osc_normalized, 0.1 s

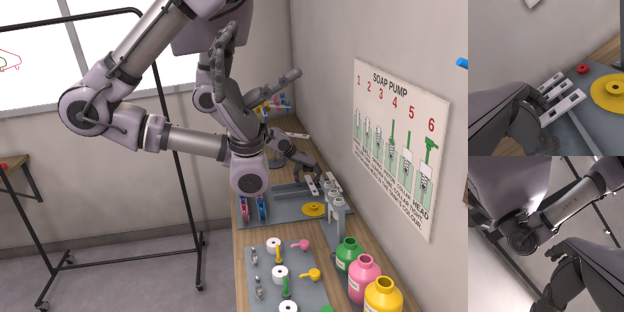R 70 -301 657, 60 -28 75, -75 12 65, 96, tips 15 -12 123, 26 105 124, 5 106 125, -16 106 122, -40 102 103. L 279 295 45, 0 0 -100, -100 4 0, 50, tips 15 -14 125, 23 -79 125, 5 -79 126, -11 -40 66, -27 -38 59. Base. Camera -4 -820 747, 1 90 -44, 99 -8 -14

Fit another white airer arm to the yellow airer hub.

[0.000, 0.000, 0.000, 0.000, 0.000, 0.000, -1.00, 0.000, 0.000, 0.000, 0.000, 0.000, 0.000, 0.000, 0.000, 0.000, 0.000, 0.000, 0.000, 0.000, 0.000, 0.000, 0.000, 0.000, 0.000, 0.000, 0.000, 0.000, 0.27, 0.000, -0.021, 0.000, -0.006, 0.020, 0.000, 0.000, 0.022, 0.000, 0.000, 0.000, 0.000, 0.000, 0.000, 0.000, 0.000, 0.000, 0.000]
